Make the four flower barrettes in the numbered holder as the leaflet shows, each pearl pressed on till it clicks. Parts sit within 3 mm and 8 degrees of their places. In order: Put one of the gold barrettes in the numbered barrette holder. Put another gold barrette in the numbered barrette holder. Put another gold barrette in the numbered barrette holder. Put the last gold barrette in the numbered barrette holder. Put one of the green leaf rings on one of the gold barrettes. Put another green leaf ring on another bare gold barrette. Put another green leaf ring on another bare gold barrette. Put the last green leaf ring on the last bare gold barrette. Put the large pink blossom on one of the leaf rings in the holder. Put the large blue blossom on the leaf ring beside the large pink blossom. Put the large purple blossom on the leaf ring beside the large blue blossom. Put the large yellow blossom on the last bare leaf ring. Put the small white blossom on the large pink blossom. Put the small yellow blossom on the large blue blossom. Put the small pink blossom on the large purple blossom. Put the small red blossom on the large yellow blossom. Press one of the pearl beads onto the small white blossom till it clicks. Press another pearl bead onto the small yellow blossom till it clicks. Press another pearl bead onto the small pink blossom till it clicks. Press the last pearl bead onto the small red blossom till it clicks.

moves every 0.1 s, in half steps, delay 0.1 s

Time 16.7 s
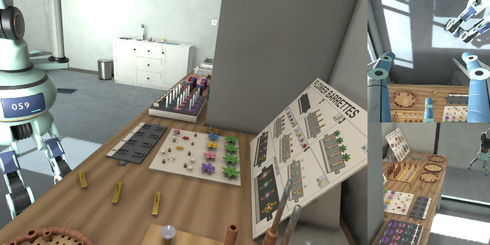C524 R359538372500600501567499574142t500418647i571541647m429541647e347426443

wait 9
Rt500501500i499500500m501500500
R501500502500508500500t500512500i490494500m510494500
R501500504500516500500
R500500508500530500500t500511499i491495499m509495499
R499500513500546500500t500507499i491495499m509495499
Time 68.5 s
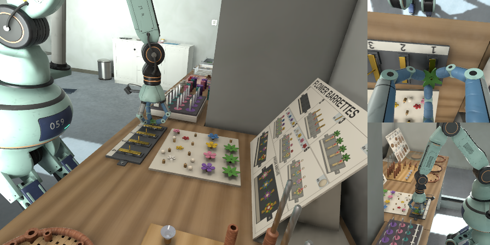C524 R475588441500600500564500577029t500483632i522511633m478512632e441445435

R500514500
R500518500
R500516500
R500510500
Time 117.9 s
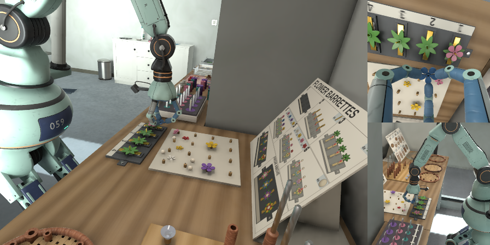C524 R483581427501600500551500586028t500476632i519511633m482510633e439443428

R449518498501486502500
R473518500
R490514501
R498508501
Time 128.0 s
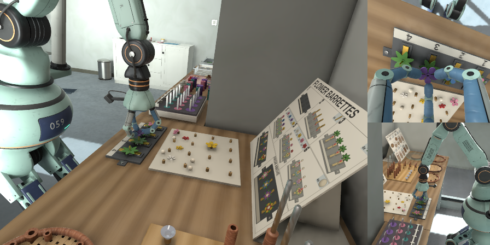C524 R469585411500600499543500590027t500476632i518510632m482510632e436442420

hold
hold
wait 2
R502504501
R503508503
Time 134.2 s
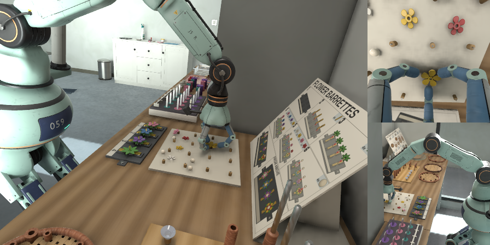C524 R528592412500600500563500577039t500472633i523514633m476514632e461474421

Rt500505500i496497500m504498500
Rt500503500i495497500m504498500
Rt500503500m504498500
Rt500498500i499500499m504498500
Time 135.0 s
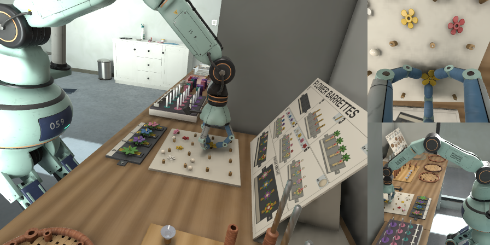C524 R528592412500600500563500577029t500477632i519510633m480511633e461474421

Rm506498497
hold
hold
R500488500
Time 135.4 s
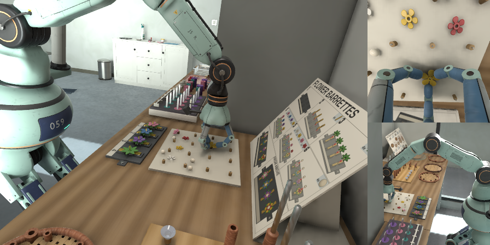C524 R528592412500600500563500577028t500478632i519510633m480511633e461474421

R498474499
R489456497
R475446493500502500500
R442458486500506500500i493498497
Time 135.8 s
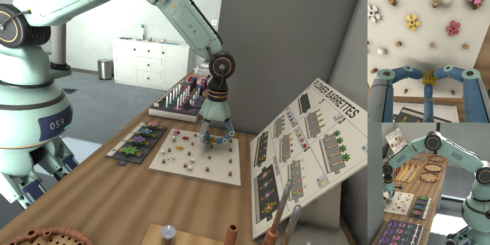C524 R527586412500600500563500577028t500478632i519509633m480511633e459470421

R410474478500508500500
R390486473500508500500
R381492470501510502500
R380498468501510502500
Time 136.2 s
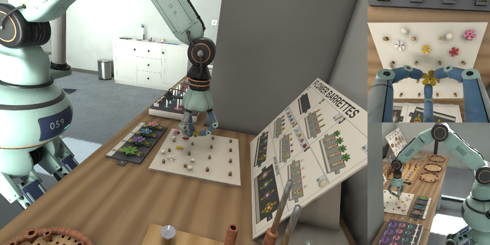C524 R510580407501600500567499574028t500478632i518509633m480511633e449455419

R380500468499510502500
R381504470499510502500
R383508471501508502500
R394512472501508502500
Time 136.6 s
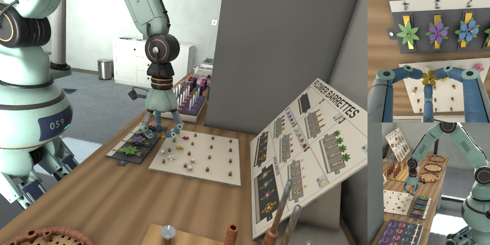C524 R484580401501600500573500569028t500478632i518509633m480511633e438444416

R414516477501508502500
R444520485
R469520492
R489514497
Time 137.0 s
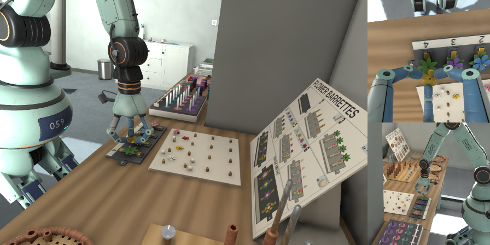C524 R465583396501600501576499565028t500478632i518509633m480511633e432441412

R498508499
Ri492498496m507498497
hold
hold
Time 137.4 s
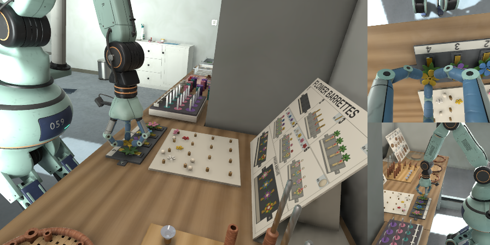C524 R463585395500600500576500565028t500478632i518510633m480511633e433442411

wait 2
R501504502
R501508504
R502510501
R504508499
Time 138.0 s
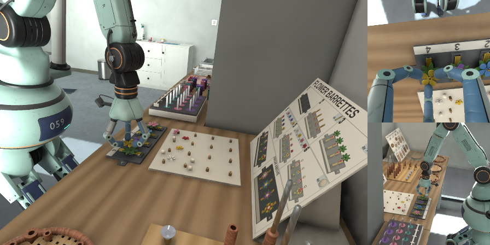C524 R463586396500600500576500565028t500478632i518510633m480511633e434442411

R502508499
R500506500
R500504500
hold
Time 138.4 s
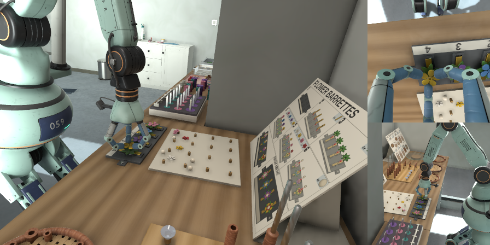C524 R464588396500600500576500565028t500478632i518510633m480511633e435444410

hold
hold
R500504500500504500500
R500508500500506500500
R500510500
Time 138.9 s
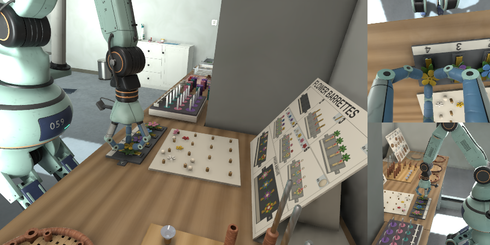C524 R464588396500600500577500564028t500478632i518510633m480511633e436444410

R500510500
hold
Rt500501500i494499497m505499498
Ri498500499m502500499
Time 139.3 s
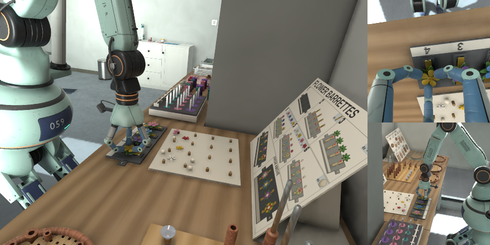C524 R464590396500600500578500563028t500478632i518510633m480511633e437445409

Rt500499500i501501500m499501500
Rt500496500i503502500m497502500
Rt500494500i505503500m495503500
Rt500494500i508505500m494504500
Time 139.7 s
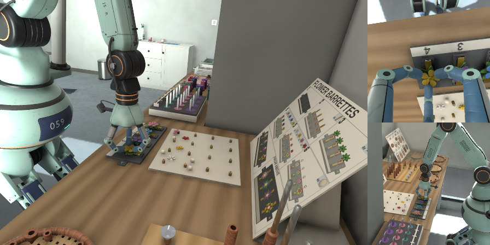C524 R464590396500600500578500563030t500477632i519510633m479512633e437445409

Ri505503500m497502500
hold
hold
hold
Rm501500499
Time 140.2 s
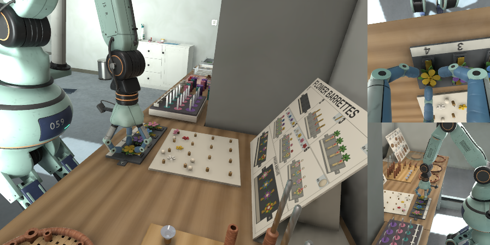C524 R464590396500600500578500563042t500471632i525514633m474514633e437445409

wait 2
R500492500
R502478501500502500500
R508462500500504500500
R520452498500508500500t500505500i495498499m504498500
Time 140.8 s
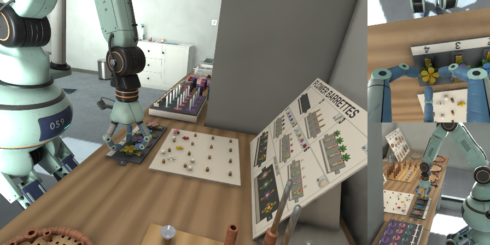C524 R464587396500600500578500562042t500471632i525514633m475514632e435444410

R553464497500526500500
R586484496500544500500
R602496493500554500500t500500499i498499499
R602500493500554500500t500502499i496497498m504498498
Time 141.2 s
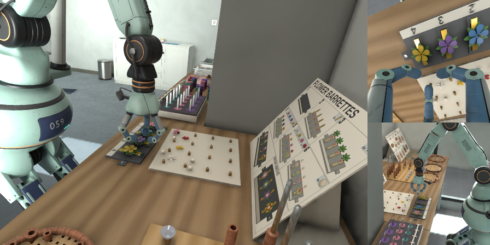C524 R478580395500600500591500542033t500476632i521512632m478513632e435442413

R586506494499546498500t500499500i499499500m501499500
R565512496499534498500t500501500i497498499m503498499
R541516497499518498500t500500501i500500501m500500501
R522516498t500503500i497498499m503498499
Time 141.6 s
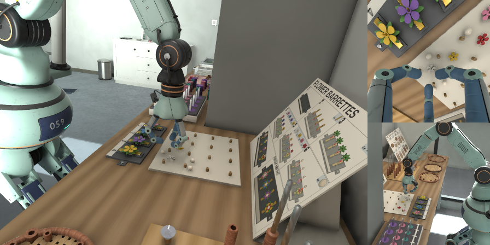C524 R495582394499600500599501512029t500476632i519511631m481511631e443451412

R508512500t500500501i502501501m499501501
R502506501
hold
hold
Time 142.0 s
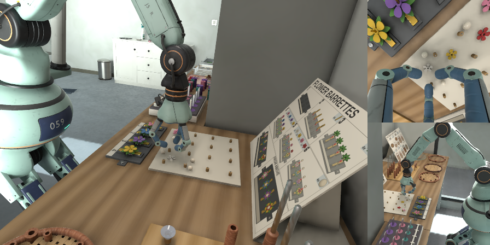C524 R497584394500600499599500512030t500477633i520511632m481511632e445453412

hold
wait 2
R500512500502504499500
R499524498502508499500
R499534498500506500500
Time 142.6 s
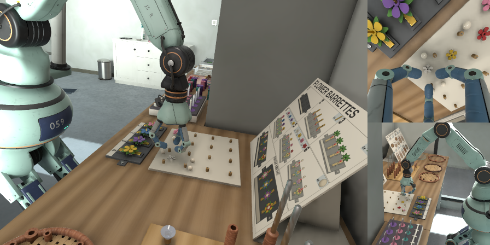C524 R497586394500600500600500510031t500476633i520511632m480512632e446454412

R500538500
R500534500
R500526500
R498514501
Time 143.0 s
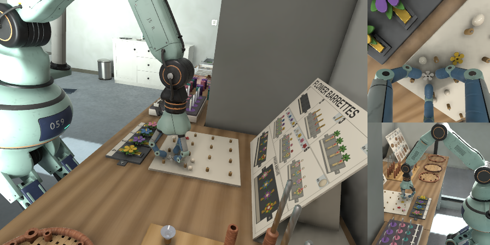C524 R497593394500600500600500508031t500476633i520511632m480512632e449459410

hold
hold
Rt500505500i496498500m504497500
hold
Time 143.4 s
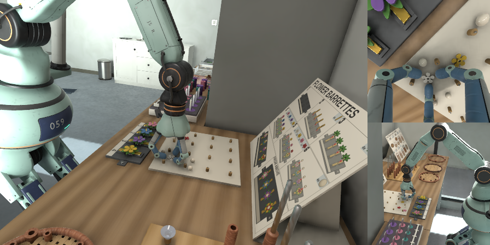C524 R496594394500600500600500508031t500477633i520511632m480512632e450460410

Rt500505500i496498500
Rt500504500i496498500m504498500
Rt500503500i496498500m504498500
Rt500498500i496498500m500500501
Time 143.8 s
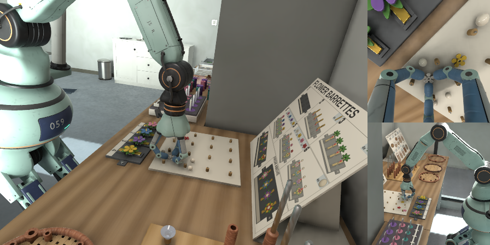C524 R496594394500600500600500508020t500482633i516509633m484509633e450460410

Rt500500499i499499499m502499499
Rt500502498i496498497m504497497
Rm505497497
R500502500
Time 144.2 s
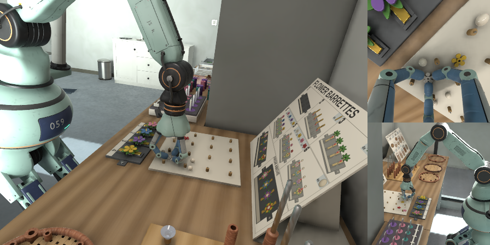C524 R496594394500600500600500508019t500482632i514508632m485509633e450460410

hold
Rt500503499
hold
R500500500
R500490500
R500476500
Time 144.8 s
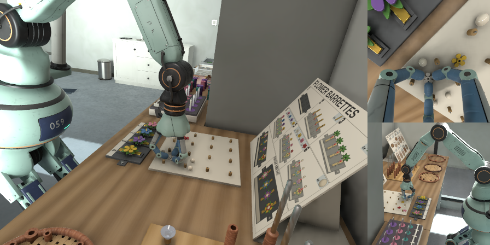C524 R496594394500600500600500508019t500482632i514508632m485509633e450460410

R501458502
R498444507500498500500
R489448526500486500500
R477464550501470502500
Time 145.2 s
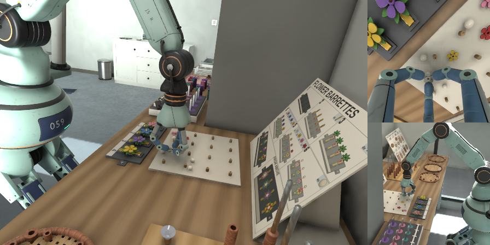C524 R496586394501600500600499508019t500482632i514508632m485509633e446454412

R468480578501452502500
R459490597500440500500
R454496607500436500500
R453498610501434502500
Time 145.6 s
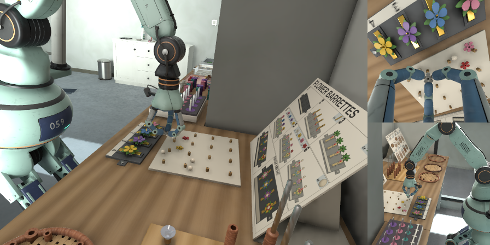C524 R490580410500600500592500540019t500482632i514508632m485509633e441446420

R455502605501434502500
R457506602501434502500
R464510585500444500500
R471514567502456499500
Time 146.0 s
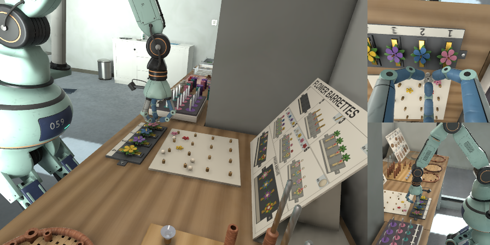C524 R480581433500600499561501579019t500482632i514508632m485509633e438442431

R481518543502476501500
R490518524
R496514509
R499508502
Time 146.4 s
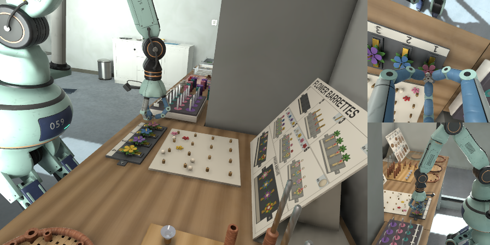C524 R475584443500600500543500590019t500482632i514508632m485509633e439443436

hold
hold
hold
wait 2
R501504498
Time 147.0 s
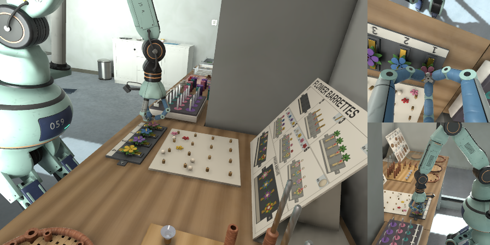C524 R475585443500600500544500590019t500482632i514508632m485509633e440443436

R501510496
R503510497
R506508498
R502506499
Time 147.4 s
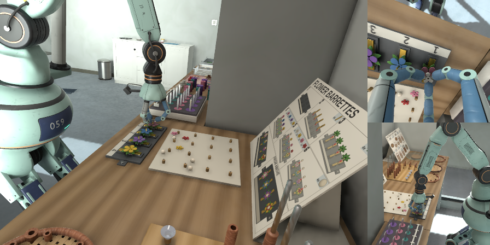C524 R476587443500600500544500590019t500482632i514508632m485509633e441444436

R500506500
hold
R500502500
Rt500503498i497500499m505498497
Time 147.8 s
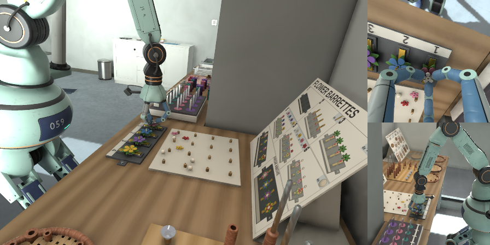C524 R476588443500600500544500590019t500482632i514508632m485509633e442445436

hold
hold
R500502500500504500500
R500502500500506500500
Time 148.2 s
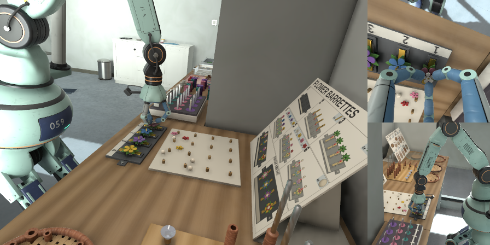C524 R476588443500600500544500590019t500483632i515508632m485509633e442445436

R500504500500506500500
R500506500500506500500
hold
Rt500502499m504498498
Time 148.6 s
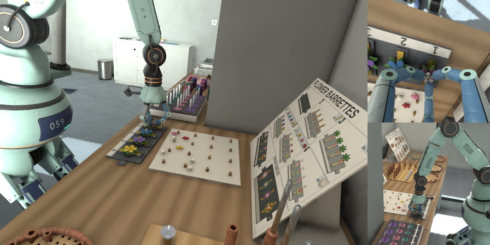C524 R476589443500600500548500588019t500483632i515508632m485509633e442446436

Rt500501499i499500499m501499499
Rt500499500i501501500m499501500
Rt500496500i503502500m497502500
Rt500494500i505503500m495503500
Rt500496500
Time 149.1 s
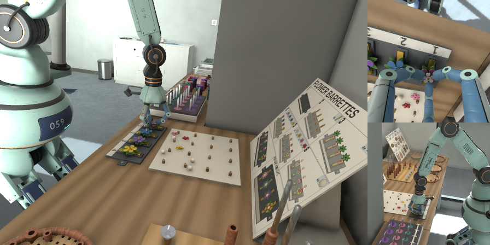C524 R476589443500600500548500588021t500481632i515509632m484510633e442446436

Rt500498500
Rm499500500
hold
Rt500499501
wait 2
R500488500
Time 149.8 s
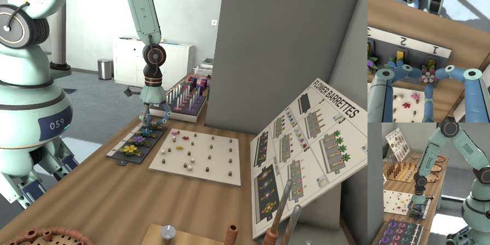C524 R476589443500600500548500588031t500476633i520511632m480512633e442446436

R501474498500502500500
R509460487500512500500
R519458474500528500500
R538472452500552500500
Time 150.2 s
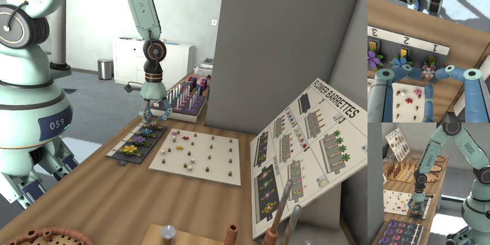C524 R477584442500600500551500586031t500476633i520511632m480512633e439443435

R555488430500572500500
R562498420500584500500
R563500417500588500500
R561500422500588500500
